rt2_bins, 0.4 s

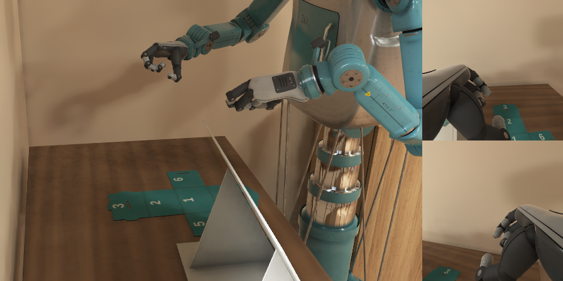R 477 -129 218, 32 76 -56, 90 -7 42, 21, tips 17 21 106, 17 71 107, 6 44 74. L 396 225 255, 22 -67 -71, -98 -16 -15, 26, tips 16 -18 107, 16 -75 107, 6 -44 74. Base. Camera 830 1206 633, -32 -86 -39, -94 33 5

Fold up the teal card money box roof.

0 125 155 118 90 115 171 201 128 128 128 128 128 128 128 128 129 154 96 117 170 120 118 184 128 128 128 128 128 128 128 128 128 128 128 128
